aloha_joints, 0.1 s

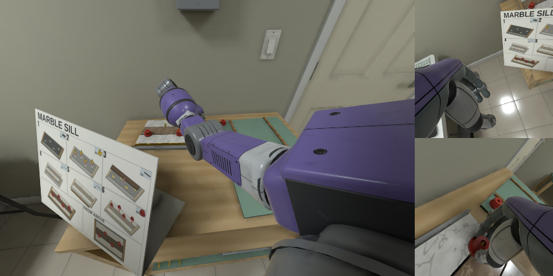R joints 89 14 11 43 -41 -105 90, 587 -459 44, 1 0 -100, -46 -89 0, 17, tips 12 31 124, 24 62 125, 6 62 124, -11 43 56. L joints 150 28 -80 34 90 -115 -19, 558 293 435, -37 20 -91, -79 44 42, 30, tips 15 -24 125, 23 -69 125, 6 -69 125, -10 -40 66. Torso joints 392. Base. Head -49 41. Camera 154 -62 459, 50 -56 -66, -75 -66 0
[2.620, 0.485, -1.391, 0.597, 1.573, -2.008, -0.335, 0.31, 0.015, -0.024, 0.125, 0.023, -0.069, 0.125, 0.006, -0.069, 0.125, -0.010, -0.040, 0.066, 1.545, 0.238, 0.197, 0.744, -0.717, -1.841, 1.567, 0.17, 0.012, 0.031, 0.124, 0.024, 0.062, 0.125, 0.006, 0.062, 0.124, -0.011, 0.043, 0.056, 0.392, 0.000, 0.000, 0.000, -0.847, 0.721]

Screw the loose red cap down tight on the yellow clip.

[2.621, 0.484, -1.391, 0.597, 1.573, -2.008, -0.334, 0.31, 0.015, -0.024, 0.125, 0.023, -0.069, 0.125, 0.006, -0.069, 0.126, -0.010, -0.040, 0.066, 1.523, 0.241, 0.193, 0.789, -0.705, -1.838, 1.509, 0.02, 0.017, 0.040, 0.122, 0.023, 0.059, 0.124, 0.006, 0.058, 0.123, -0.010, 0.043, 0.056, 0.392, 0.000, 0.000, 0.000, -0.845, 0.721]
